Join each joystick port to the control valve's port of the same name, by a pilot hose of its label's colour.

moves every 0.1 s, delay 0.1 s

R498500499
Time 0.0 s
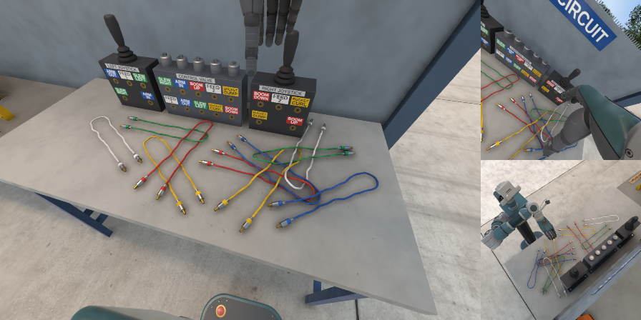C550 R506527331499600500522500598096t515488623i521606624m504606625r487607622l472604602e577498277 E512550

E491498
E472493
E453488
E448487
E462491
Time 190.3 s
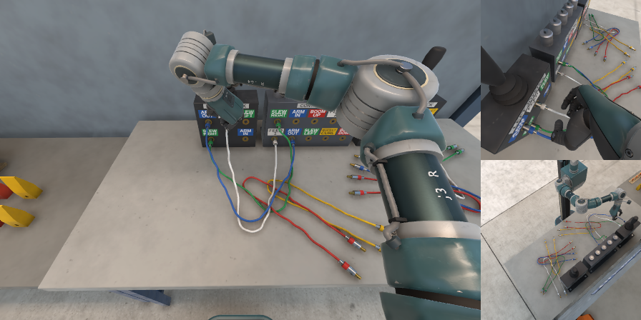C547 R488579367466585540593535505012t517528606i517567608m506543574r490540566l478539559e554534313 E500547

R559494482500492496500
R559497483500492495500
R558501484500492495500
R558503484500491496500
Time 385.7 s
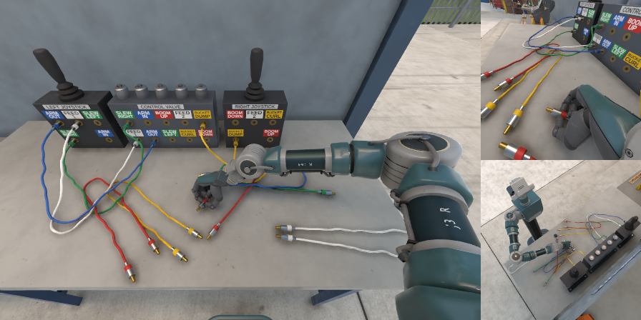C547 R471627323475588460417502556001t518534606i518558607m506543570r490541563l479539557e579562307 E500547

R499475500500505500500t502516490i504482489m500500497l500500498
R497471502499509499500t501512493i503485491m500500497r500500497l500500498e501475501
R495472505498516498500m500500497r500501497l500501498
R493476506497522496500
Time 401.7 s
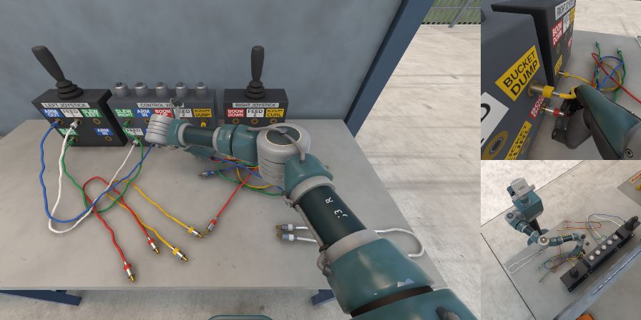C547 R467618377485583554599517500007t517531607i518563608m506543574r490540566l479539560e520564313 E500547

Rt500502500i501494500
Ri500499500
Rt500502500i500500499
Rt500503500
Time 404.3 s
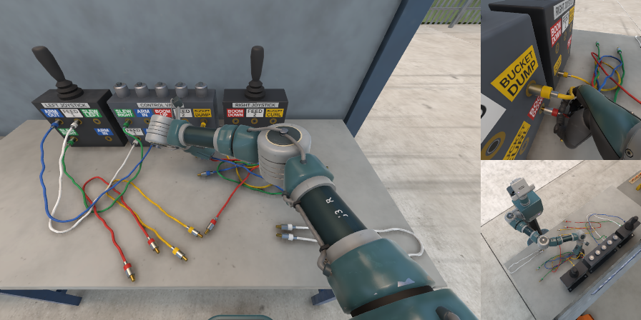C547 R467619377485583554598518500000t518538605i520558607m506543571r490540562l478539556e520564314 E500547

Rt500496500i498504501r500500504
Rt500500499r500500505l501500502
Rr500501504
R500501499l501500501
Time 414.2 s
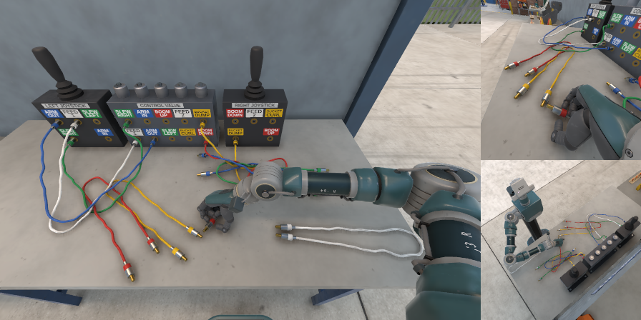C547 R479628307476588460415501553012t517528606i518565607m506543574r490540566l478539560e591573297 E500547

R499498498
Rt500503500i500501500
Rt500502500
hold
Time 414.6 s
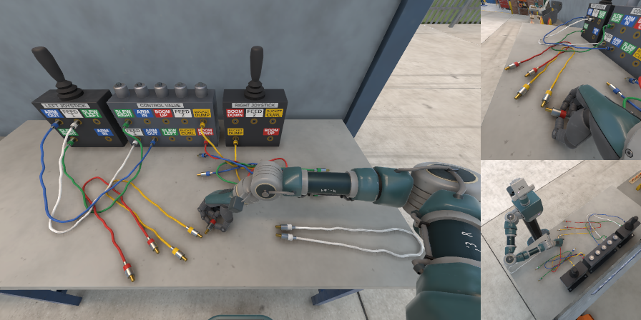C547 R479628307477588460415502553006t518532606i518563608m506543574r490540566l478539560e591573297 E500547

Rt500502500
Rt500503500
hold
hold
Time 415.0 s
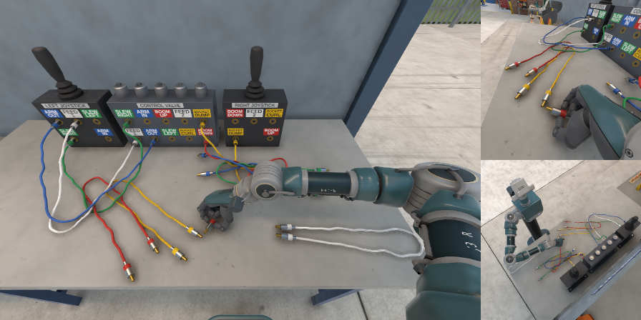C547 R479628307477588459415502553005t518534606i518565608m506544574r490540566l478539560e591573297 E500547

Rt500499500
R498500499t501504496i502492496m500500499r500500499l501500499
Rt502516490i504481490m500500497r500500497l501500497
Rt504525482i506474482
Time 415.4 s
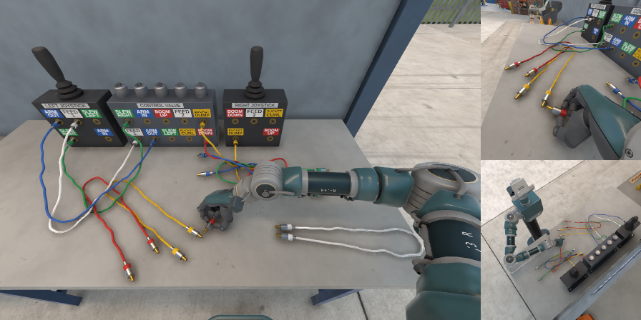C547 R479628307477588459415502553003t518536606i518564608m506544574r490540566l478539559e591573297 E500547

Rt504525482i506476483m500500497r500500497
Rt504526482i506476483m500500497r500500497l501501498
Rm500500497l501501498
R499498498m500500497r500500497l501501498
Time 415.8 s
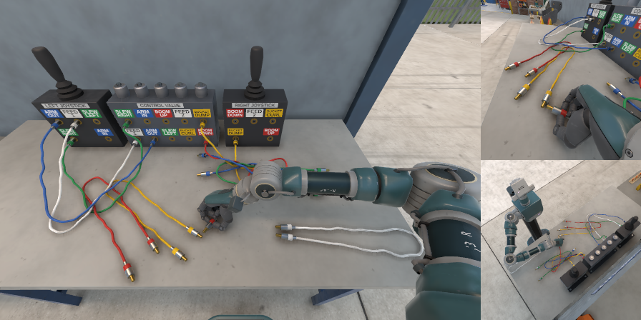C547 R479628307477588459415502553000t519538605i518561606m506544570r490540563l479539556e591573297 E500547

R499494498t503524482m500500497r500500497l500500498
R498488498e501491502
R498482497500502500500m500500497r500501497l500500498
R499475499500504500500
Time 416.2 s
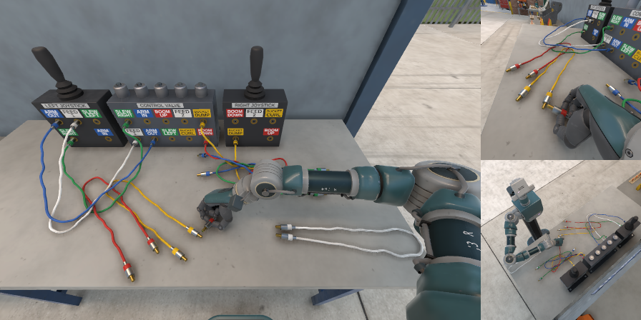C547 R479625306477588459415502553000t519538605i518562607m506544566r490540559l479540554e591571298 E500547

R501470502500506500500
R502468506499511499500i506475482m500501498r500501498l500501499
R503467509499518498500
R505470512498524497500
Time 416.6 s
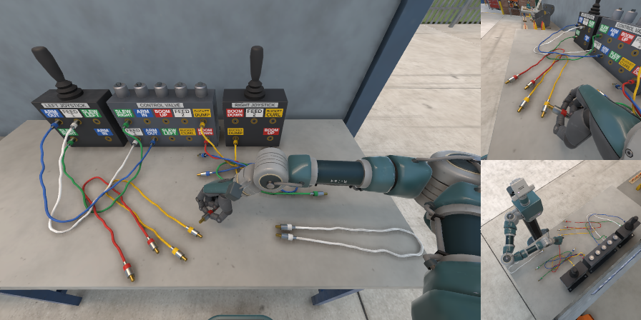C547 R479614307473588461421502561000t519538605i518562607m506544564r490541557l479540552e593565297 E500547

R505473513497527497500r500502499l500501499
R505476513497528498500
R504478514497529498500
R505481515496529498500
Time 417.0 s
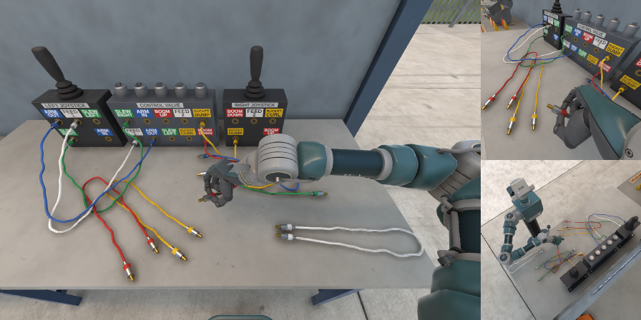C547 R481602313463588470448507585000t519538605i518562607m506545563r490543556l478542551e595559297 E500547

R505484515496529498500e492485507
R505487516496529499500e490487508
R505489517496530499500
R506492520495530500500
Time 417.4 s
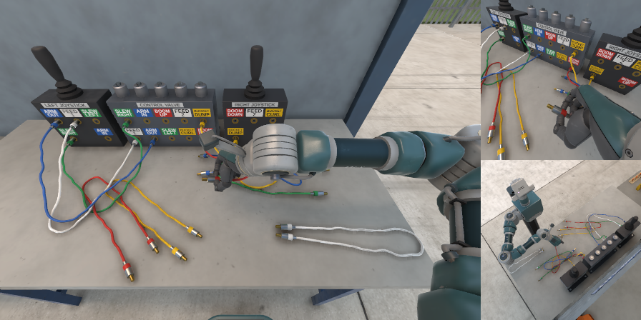C547 R484595321455587483488513598000t519538605i518562607m506545563r490543556l478542551e592554299 E500547

R507496522495529500500
R507499523496529500500
R506500521496529501500
R506500520496529501500
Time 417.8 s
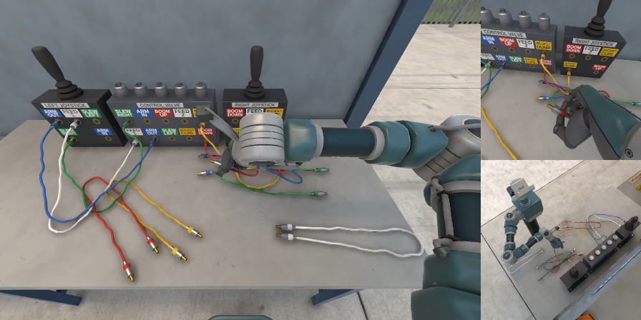C547 R487593331450586497529520593000t519538605i518562607m506545563r490543556l478542551e586552303 E500547

R506501520496529502500
R505501520497529502500
R504501520497529503500
R504501520497529503500
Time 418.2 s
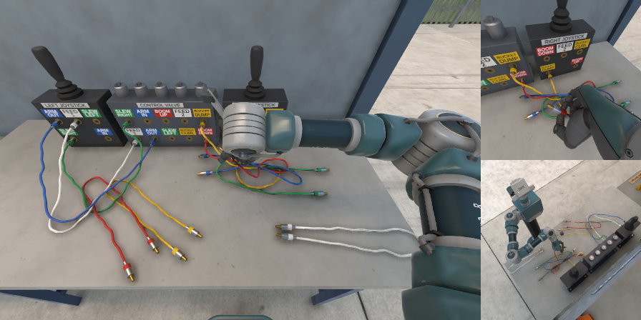C547 R490593340449585514564527572000t519538605i518562607m506545563r490543556l478542551e579552307 E500547

R505502520497529504500
R504502521498529504500e482497507
R504502523499529504500e481490507
R504502528499527503500e483491506
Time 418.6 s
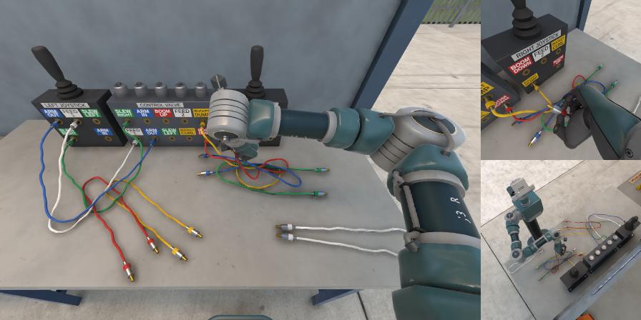C547 R492594350454583531586534538000t519538605i518562607m506545563r490543556l478542551e571552311 E500547

R504503534499524503500
R503506535500519502500
R500508533500512500500
R498508525500506500500
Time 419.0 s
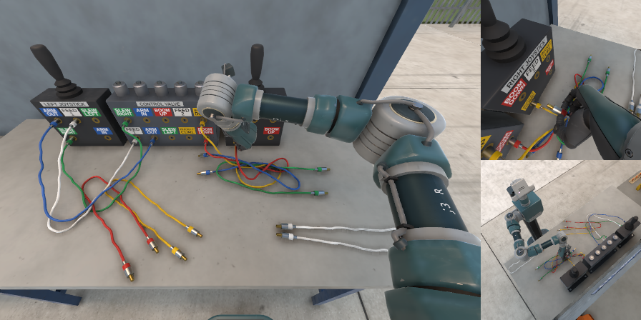C547 R494594364463582544592538506000t519538605i518562607m506545563r490543556l478542551e564550313 E500547

R498507516501503500500
R499504507
hold
R499499500
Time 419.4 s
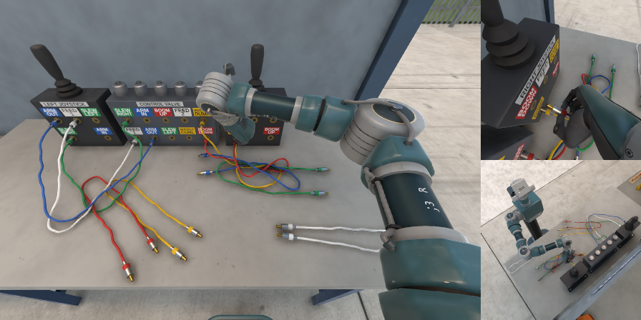C547 R494598372467582547593538500000t519538605i518562607m506545563r490543556l478542551e559551314 E500547

hold
hold
R497501502498499500500
R495502506497499500500
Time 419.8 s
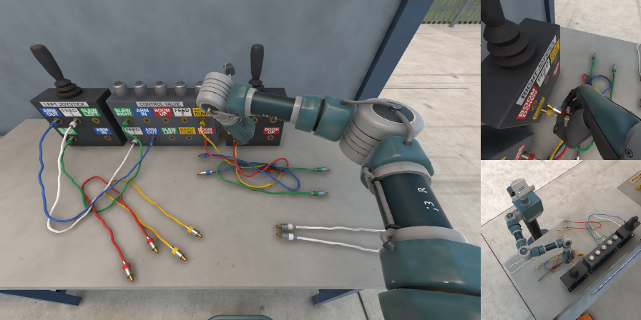C547 R494598373466582547593538500000t519538605i518562607m506545563r490543556l478542551e559551314 E500547

R494502508496498500500
R495501508496498500500
R497501508
R498500507
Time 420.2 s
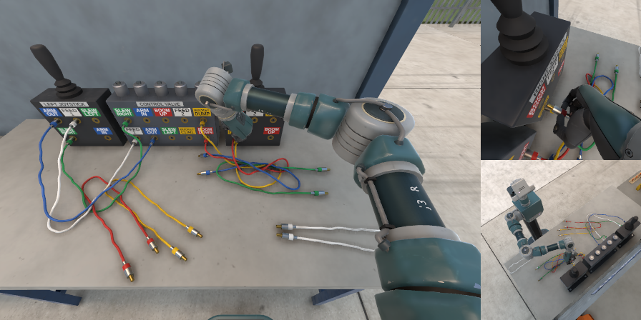C547 R492599376465584541593538500000t519538605i518562607m506545563r490543556l478542551e556551315 E500547

R499500506
R499499505
R499499504
R499499503
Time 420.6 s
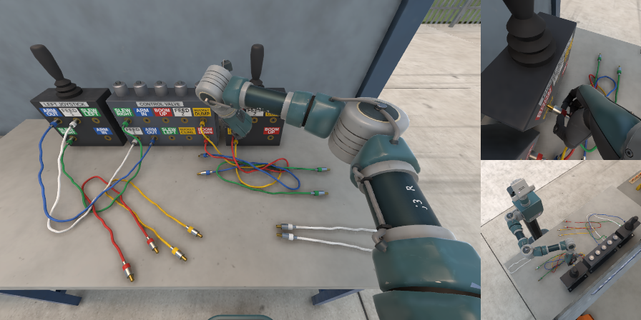C547 R492599379465584541593538500000t519538605i518562607m506545563r490543556l478542551e554551315 E500547

hold
hold
hold
R500498501
R500496501
